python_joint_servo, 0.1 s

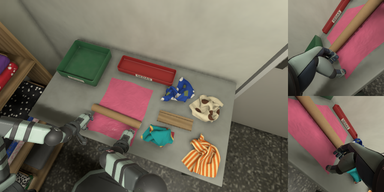R joints 134 17 50 129 56 18 14, 454 -100 41, 2 -1 -100, 100 0 2, 40, tips 13 13 105, 17 66 106, 3 65 105, -10 66 102. L joints 131 26 54 131 61 21 9, 458 125 47, 4 0 -100, -100 0 -4, 40, tips 13 -13 104, 17 -65 105, 4 -66 105, -10 -66 102. Torso joints 599. Base. Camera 332 -249 957, 39 15 -91, 34 -94 -1
right.servo_j([2.343, 0.303, 0.874, 2.256, 0.975, 0.317, 0.241])
right.gripper.move(0.040)
right.move_thumb(0.013, 0.013, 0.105)
right.move_index(0.017, 0.066, 0.106)
right.move_middle(0.003, 0.065, 0.105)
right.move_ring(-0.010, 0.066, 0.102)
left.servo_j([2.286, 0.460, 0.944, 2.281, 1.065, 0.368, 0.149])
left.gripper.move(0.040)
left.move_thumb(0.013, -0.013, 0.104)
left.move_index(0.017, -0.065, 0.105)
left.move_middle(0.004, -0.066, 0.105)
left.move_ring(-0.010, -0.066, 0.102)
torso.move(0.599)
base.move(0.000, 0.000, 0.000)

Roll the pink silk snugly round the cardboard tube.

right.servo_j([2.317, 0.301, 0.862, 2.249, 0.961, 0.341, 0.237])
right.move_ring(-0.010, 0.067, 0.102)
left.servo_j([2.255, 0.453, 0.930, 2.263, 1.045, 0.387, 0.125])
left.move_index(0.017, -0.066, 0.105)
